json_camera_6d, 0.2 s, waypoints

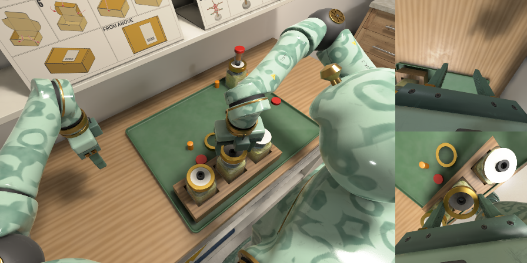R 100 49 587, 2 52 86, 99 -10 4, 76. L -276 65 573, 3 62 79, -59 -63 51, 60. Base. Camera 662, -4 -61 -79
{"right": {"position": [0.100, 0.049, 0.587], "rotation": [-0.109, -0.850, 0.516, 0.994, -0.104, 0.038], "gripper": 0.076}, "left": {"position": [-0.276, 0.065, 0.573], "rotation": [-0.808, 0.478, -0.344, -0.588, -0.626, 0.512], "gripper": 0.060}, "base": [0.000, 0.000, 0.000]}

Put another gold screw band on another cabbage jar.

{"right": {"position": [0.100, 0.058, 0.601], "rotation": [-0.108, -0.850, 0.516, 0.994, -0.103, 0.038], "gripper": 0.066}, "left": {"position": [-0.276, 0.065, 0.573], "rotation": [-0.808, 0.478, -0.344, -0.588, -0.626, 0.512], "gripper": 0.060}, "base": [0.000, 0.000, 0.000]}
